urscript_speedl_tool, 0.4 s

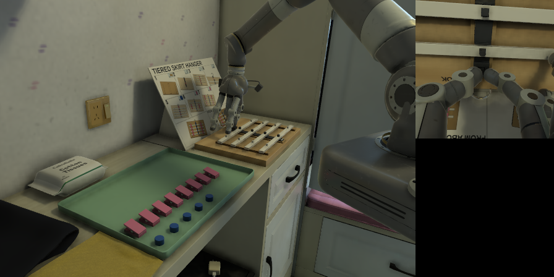R 101 355 1162, -2 100 -2, -50 -3 -87, 1, tips 0 -15 176, 30 94 177, 0 9 179, -30 95 176. Base. Camera 418, 1 34 94, 100 -2 0

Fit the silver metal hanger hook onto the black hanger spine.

speedl(in_tool([0.000, 0.000, 0.000, 0.00, 0.00, 0.00]), a=5)
rq_move(235)
set_thumb([0.000, -0.031, 0.004])
set_index([0.000, 0.073, -0.046])
set_middle([0.000, 0.052, 0.009])
set_ring([0.000, 0.055, -0.034])
set_base([0.000, 0.000, 0.000])
